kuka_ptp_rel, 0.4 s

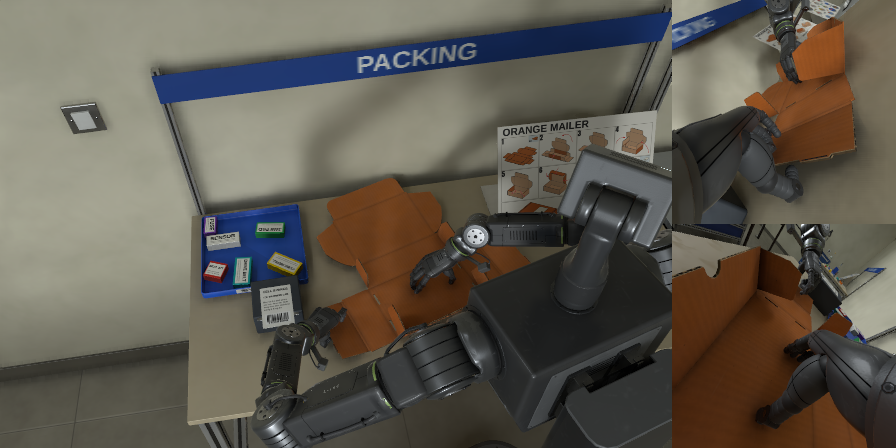R joints 43 31 -75 84 76 -44 -41, 460 -36 13, 2 2 -100, 16 99 2, 81, tips 14 -7 103, 18 87 105, 4 90 105, -10 90 102, -23 88 86. L joints 19 57 -53 83 131 -31 -93, 447 244 8, 17 -29 -94, -48 81 -33, 28, tips 13 -11 90, 13 -67 91, 5 -36 62, -8 -34 55, -18 -33 50. Torso joints 832. Base. Camera -295 492 1327, 61 -22 -76, -40 -92 -5

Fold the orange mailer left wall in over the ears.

R: PTP_REL {A1 -0.02, A2 -0.01, A3 0.01, A4 -0.06, A5 0.05, A6 0.02, A7 -0.09}
L: PTP_REL {A1 -9.80, A2 -4.70, A3 14.31, A4 -3.20, A5 11.97, A6 -9.62, A7 -15.65}
L: GRIP(28.4)
